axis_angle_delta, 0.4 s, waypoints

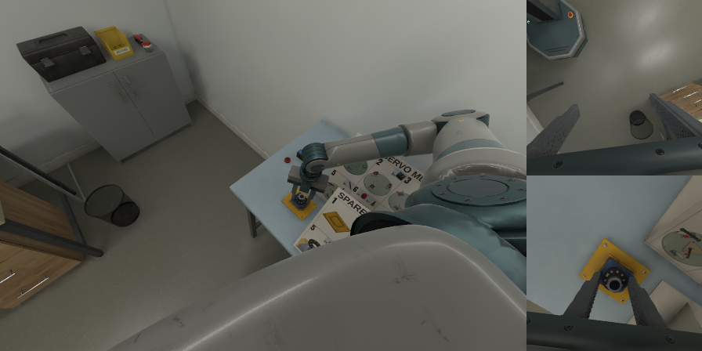R 376 -320 57, 0 0 -100, -72 -69 0, 50. L 466 530 433, 0 0 -100, 0 100 0, 128. Base. Head -25 57. Camera 117 -29 781, 49 -23 -84, -43 -90 0

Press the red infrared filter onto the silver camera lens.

right position: 1.2 -0.4 2.5; rotation: -0.05 0.13 -0.99 0.6
left position: 0.0 0.0 0.0
base: 0.0 0.0 0.0
head: 0.1 0.0
